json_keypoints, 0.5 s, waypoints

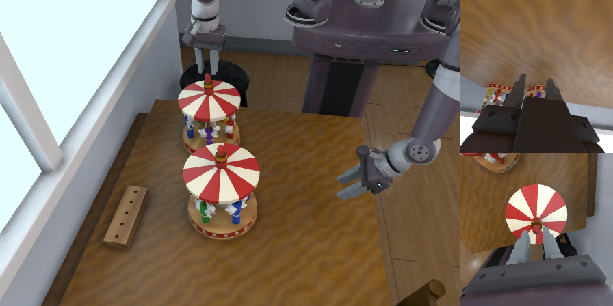R 227 -448 276, 0 0 -100, -9 -100 0, 28. L 446 -48 85, -4 -58 -81, 100 -7 0, 42. Base. Camera 1054 -267 829, -68 -10 -73, -14 99 0
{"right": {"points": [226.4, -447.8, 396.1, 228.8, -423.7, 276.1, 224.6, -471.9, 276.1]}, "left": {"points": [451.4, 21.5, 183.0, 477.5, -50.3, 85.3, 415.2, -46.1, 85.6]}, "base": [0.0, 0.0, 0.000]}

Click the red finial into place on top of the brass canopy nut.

{"right": {"points": [226.5, -448.0, 394.1, 227.8, -437.9, 274.1, 226.0, -458.1, 274.1]}, "left": {"points": [451.5, 21.8, 182.9, 477.5, -50.0, 85.2, 415.2, -45.9, 85.5]}, "base": [0.1, 0.0, 0.000]}
